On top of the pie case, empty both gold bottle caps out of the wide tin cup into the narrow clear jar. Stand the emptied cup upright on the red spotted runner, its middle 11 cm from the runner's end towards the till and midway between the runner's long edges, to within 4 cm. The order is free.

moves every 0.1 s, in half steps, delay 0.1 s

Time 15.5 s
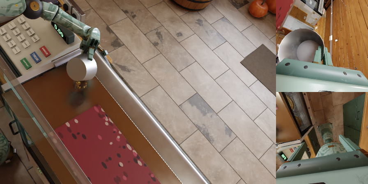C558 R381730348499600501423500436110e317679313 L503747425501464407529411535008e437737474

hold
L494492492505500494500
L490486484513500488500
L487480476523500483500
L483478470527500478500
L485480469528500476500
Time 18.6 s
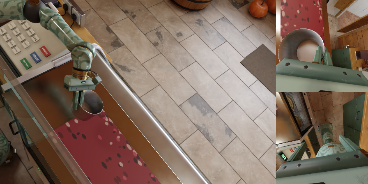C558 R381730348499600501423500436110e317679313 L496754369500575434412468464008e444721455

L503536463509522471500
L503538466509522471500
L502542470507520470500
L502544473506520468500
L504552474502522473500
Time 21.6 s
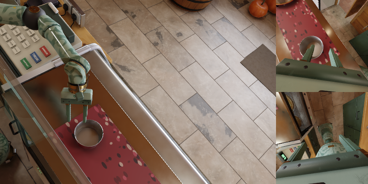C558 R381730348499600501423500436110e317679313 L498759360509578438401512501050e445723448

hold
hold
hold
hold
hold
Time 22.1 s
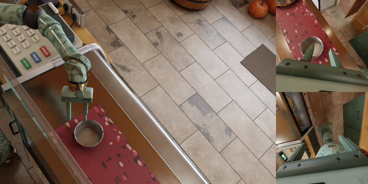C558 R381730348499600501423500436110e317679313 L498758361509578439401512501050e445722448

hold
hold
hold
hold
hold
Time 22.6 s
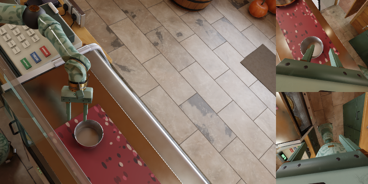C558 R381730348499600501423500436110e317679313 L498758361509578439401512501050e445722448

done
